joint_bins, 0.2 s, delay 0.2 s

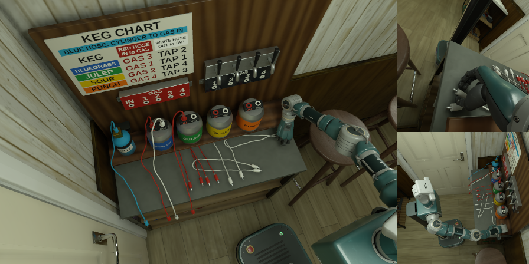R joints 58 20 -76 29 -89 90 37, 545 -216 776, 8 -8 -99, -85 51 -11, 25, tips 15 26 125, 24 65 125, 6 66 125, -10 40 66, -21 39 59. Torso joints 790. Base. Camera 210 422 2057, 39 -18 -91, -41 -91 0

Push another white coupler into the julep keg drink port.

128 127 128 128 128 128 129 87 128 128 128 128 129 128 128 128 128 128 128 128 128 128 128 128 128 128 128
